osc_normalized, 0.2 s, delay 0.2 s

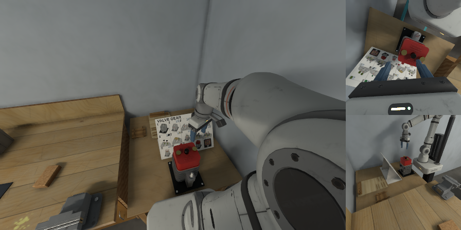R 339 -64 357, 1 0 -100, -48 88 0, 70. Base. Camera 7 132 785, 75 -16 -64, -21 -98 0

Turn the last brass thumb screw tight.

done
